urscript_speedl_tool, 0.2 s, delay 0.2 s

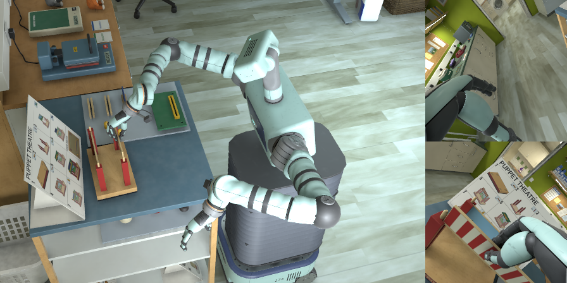R -313 1337 1288, -8 100 -5, -94 -9 -33, 1, tips 13 32 104, 18 45 106, 3 45 105. L -15 1322 853, 0 100 0, 76 0 65, 81, tips 13 10 103, 18 -89 104, 3 -90 105. Base. Camera 1525, 2 72 69, 100 -3 0

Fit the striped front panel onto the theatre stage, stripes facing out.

speedl(in_tool([0.000, -0.016, 0.117, 0.00, 0.00, 0.00]), a=5) # right
rq_move(255) # right
set_thumb([0.000, 0.000, 0.000]) # right
set_index([0.000, 0.000, 0.000]) # right
set_middle([0.000, 0.000, 0.000]) # right
speedl(in_tool([0.000, 0.000, 0.000, 0.00, 0.00, 0.00]), a=5) # left
rq_move(0) # left
set_thumb([0.000, 0.000, 0.000]) # left
set_index([0.000, 0.000, 0.000]) # left
set_middle([0.000, 0.000, 0.000]) # left
set_base([0.000, 0.000, 0.00])
